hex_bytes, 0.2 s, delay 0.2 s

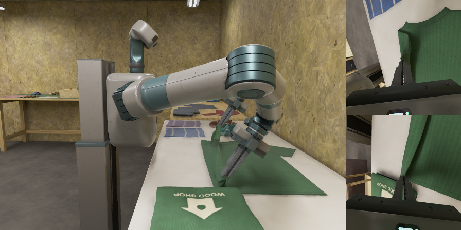R 187 343 827, -53 85 1, 85 53 -1, 6. L 261 268 1335, -54 84 0, 84 54 -2, 3. Base. Camera 1206, 0 16 99, 100 0 0

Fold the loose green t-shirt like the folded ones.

7FC867815897803802F1780694684E87C809805FD2800800800
